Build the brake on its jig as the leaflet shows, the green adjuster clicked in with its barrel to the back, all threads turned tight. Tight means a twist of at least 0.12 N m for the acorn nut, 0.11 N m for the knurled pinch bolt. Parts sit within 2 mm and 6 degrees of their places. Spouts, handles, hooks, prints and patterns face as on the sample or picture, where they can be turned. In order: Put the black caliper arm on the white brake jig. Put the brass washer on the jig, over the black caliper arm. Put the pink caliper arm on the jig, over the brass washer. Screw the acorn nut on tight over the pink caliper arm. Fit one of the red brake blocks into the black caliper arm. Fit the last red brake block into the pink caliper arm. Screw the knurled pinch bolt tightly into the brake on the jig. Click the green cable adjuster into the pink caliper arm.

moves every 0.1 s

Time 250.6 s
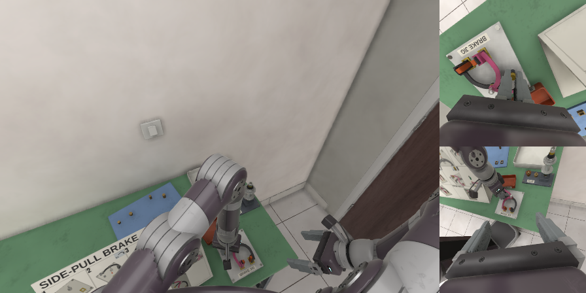C546 R557669306445575536562508578094e576558276 L506722323500600500402500521011e501595316

L500500500499506499500
L500500500499511499500
L500500500500508499500
hold
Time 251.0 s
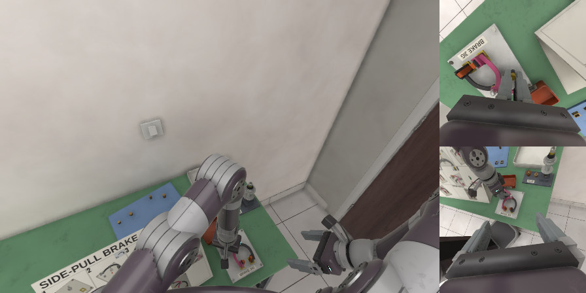C546 R557669306445575536562508578094e576558276 L506722323500600499405500530011e500595316

hold
L500499499500501499510
L499499499500501499509
hold
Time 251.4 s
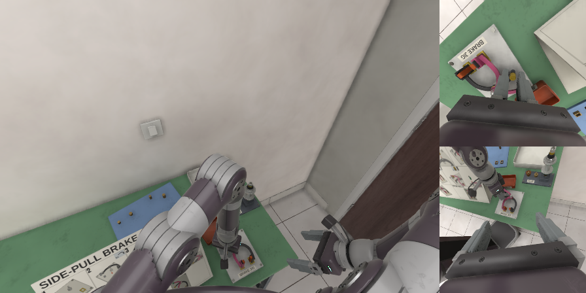C546 R557669306445575536562508578094e576558275 L506722323500600499405500531020e500595316

hold
hold
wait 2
L499494499500499500500
L499487499
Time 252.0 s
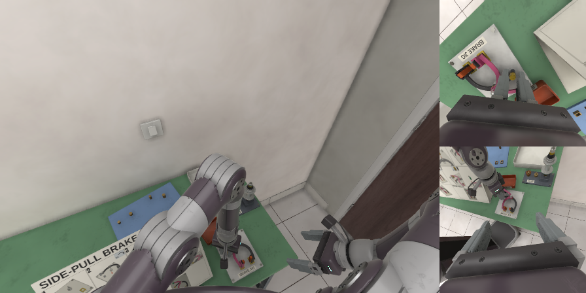C546 R557669306445575536562508578094e576558275 L506721323500600499405500531020e500594316

L499481500500499500500
L498478502500498500500
L497481512499496501500
L494488523498493502500
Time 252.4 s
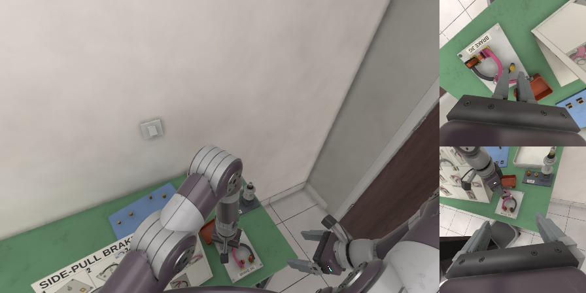C546 R557669306445575536562508578094e576558276 L506712326501600499404501528020e497587315

L488494535497488501500
L483496542496485500503
L477497544496484500500
L472498544497484500500
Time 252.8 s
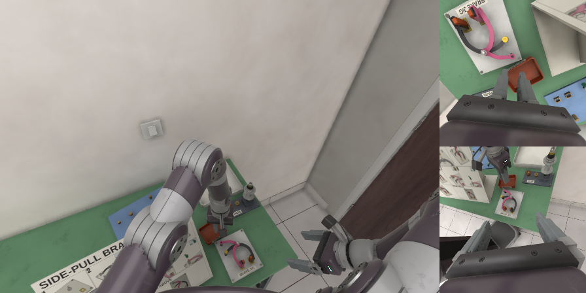C546 R557669306445575536562508578094e576558275 L499710343500600493400501508023e486589323

L469500542498484499500
L467501540499484498500
L464501536499484497500
L460501530498484497503
